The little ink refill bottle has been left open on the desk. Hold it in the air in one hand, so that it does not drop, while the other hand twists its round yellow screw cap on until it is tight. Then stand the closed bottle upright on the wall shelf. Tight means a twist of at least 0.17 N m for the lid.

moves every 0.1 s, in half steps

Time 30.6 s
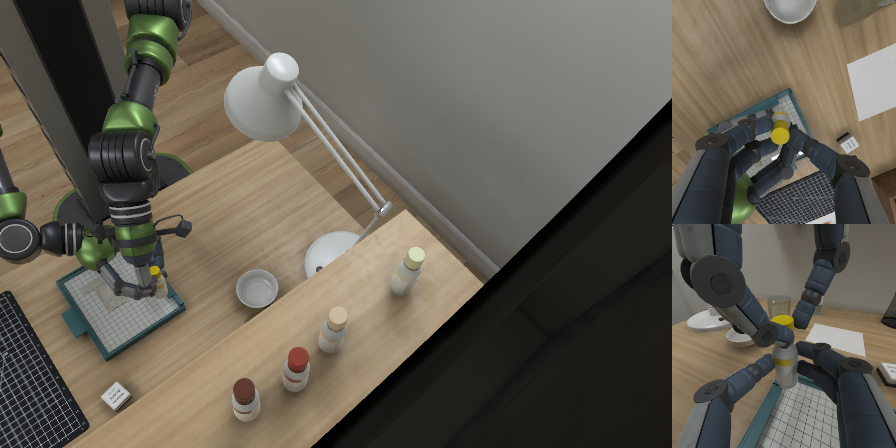C557 R441720353587528458459492409019t500484644i512520647m488519646e352657425 L443709351503600492516492402015t500515645i512480647m488486645e437649459

Rt500523489i500479492m500481493 L499498504t500512501i500490500m500484501
R500498502 Li500494500m500485501
Li500499499m500492500
Lt500503500i500501500m500499500
Lm500502500
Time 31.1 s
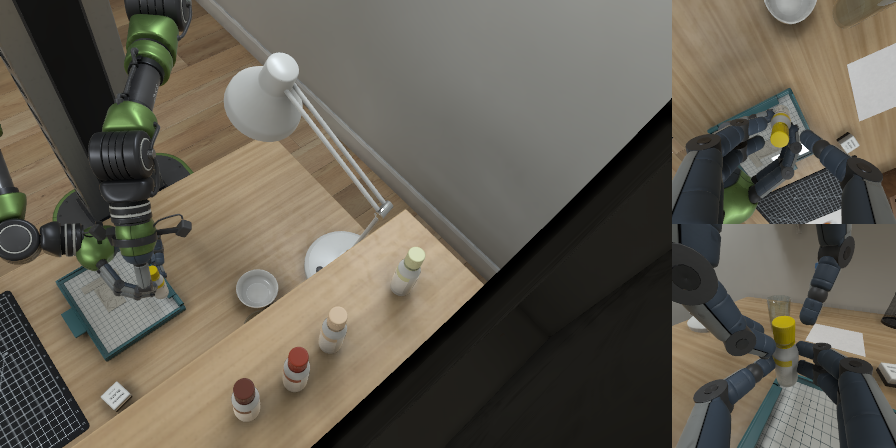C557 R441720353587527458459492409019t500484643i512520647m488520647e352657425 L443709351503600492516492402037t500527646i512474647m488472646e437649459

hold
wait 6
L500490502
R498498502 L499480504
R491496496500502500500 L499462506
R480494488 L500452508500498500500
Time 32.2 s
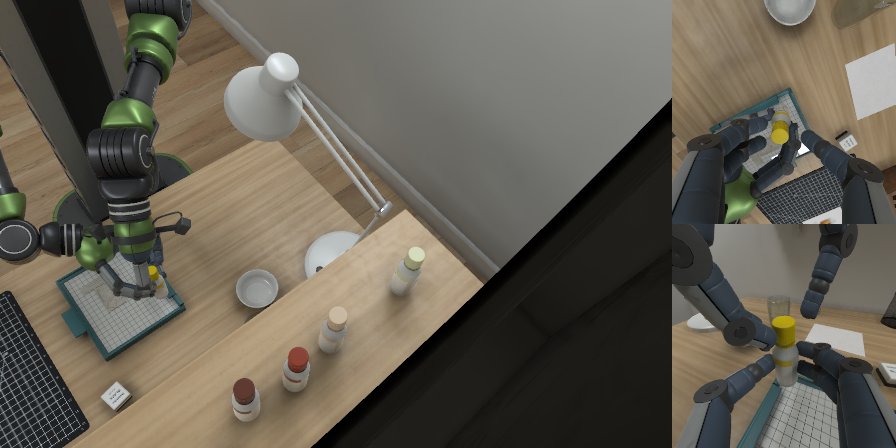C557 R441720353587527458459492409019t500484643i512520647m488520647e352657425 L442706352503600492516492402036t500527645i512474647m488474646e437649460

R461482470500504500500 L503452507498494500500
R445466448502504500500 L507462507498492502500
R449438428502504500500 L513474509498490502500
R464414417 L520482512498492500500
R490396416502502502500 L523488515500492500500
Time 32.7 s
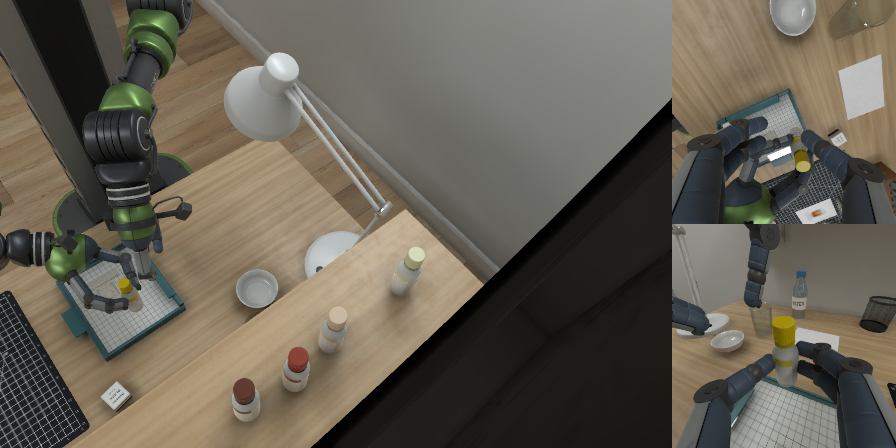C557 R432712341586528457457493410019t500484643i512520647m488520647e353657424 L444699353503600491521491403036t500527645i512474647m488474646e437650461

R510386420502500502500 L523494517
R529380428502498502500t500522490i500478491 L523496517500496500500
R538378434 L521498517500496500500
R545376442502496500500 L521496517500496500500
R548376444 L520496514500496500500
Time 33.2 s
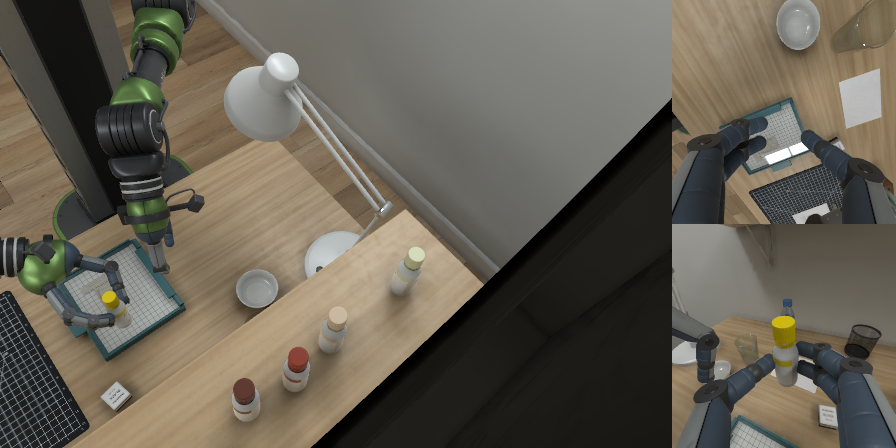C557 R437688326586530458458494410019t500484643i512520647m488519647e356657415 L449698356503600491524491403036t500527645i512474647m488474646e438651464

R550374447502498500500 L520496514500496500500
R551374449502498500500 L520496514500496500500
R551372451 L519496516500496500500
R549372451502500500500 L519496516500494500500
R549372451 L519498516
